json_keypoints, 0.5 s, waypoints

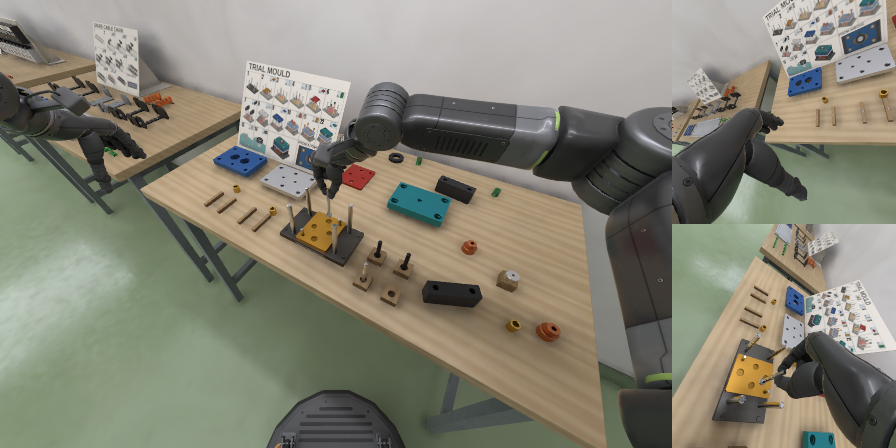R 510 18 170, 0 0 -100, 71 70 0, 0, tips 15 39 124, 16 57 125, 7 45 62, -10 42 56, -22 42 51. L 518 440 224, 0 0 -100, -100 -1 0, 96, tips 15 12 123, 21 -106 124, 4 -106 125, -13 -107 122, -28 -104 102. Base. Head 0 46. Camera 91 3 528, 67 0 -74, 0 -100 0
{"right": {"points": [509.5, 17.9, 290.4, 502.6, 10.8, 170.4, 516.9, 24.7, 170.4], "thumb": [15.0, 39.1, 124.4], "index": [16.5, 56.8, 125.3], "middle": [6.6, 44.8, 62.4], "ring": [-10.5, 42.0, 56.1], "little": [-22.1, 42.1, 50.8]}, "left": {"points": [518.4, 440.1, 343.6, 460.2, 440.2, 223.7, 576.2, 440.8, 223.5], "thumb": [15.0, 12.0, 123.1], "index": [21.1, -105.7, 124.2], "middle": [4.0, -106.2, 125.3], "ring": [-12.6, -106.9, 121.5], "little": [-28.1, -104.4, 102.2]}, "base": [0.0, 0.0, 0.000], "head": [-0.001, 0.798]}

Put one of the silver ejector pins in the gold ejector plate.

{"right": {"points": [510.1, 18.0, 235.7, 503.8, 11.0, 115.6, 518.1, 25.0, 115.7], "thumb": [16.8, 51.1, 120.4], "index": [18.0, 46.3, 121.3], "middle": [6.5, 44.7, 62.3], "ring": [-10.7, 42.2, 56.0], "little": [-21.6, 42.1, 50.7]}, "left": {"points": [518.1, 439.8, 343.8, 460.0, 439.9, 223.9, 576.0, 440.5, 223.7]}}
